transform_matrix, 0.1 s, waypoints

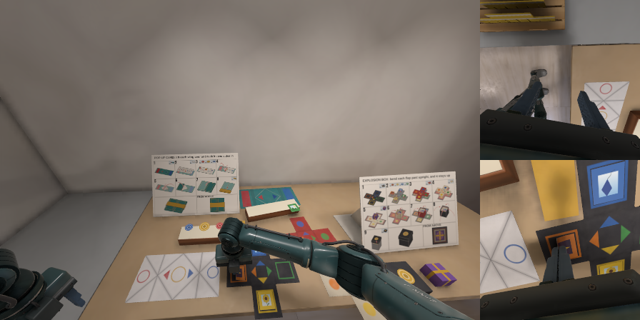R 411 -10 825, 1 -5 -100, -1 -100 4, 0. L 271 382 942, 0 -1 -100, 96 -26 1, 65. Base. Camera 120 -6 1432, 86 -6 -50, -7 -100 0
right matrix: 1.000 -0.007 0.009 0.411 -0.007 -0.999 -0.045 -0.010 0.009 0.045 -0.999 0.825; gripper: 0.000
left matrix: 0.264 0.965 0.003 0.271 0.965 -0.264 -0.009 0.382 -0.008 0.006 -1.000 0.942; gripper: 0.065
base: 0.000 0.000 0.000

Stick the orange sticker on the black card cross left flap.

right matrix: 1.000 -0.008 0.009 0.411 -0.008 -0.998 -0.054 -0.010 0.010 0.054 -0.998 0.813
left matrix: 0.264 0.965 0.003 0.270 0.964 -0.264 -0.009 0.382 -0.008 0.005 -1.000 0.941
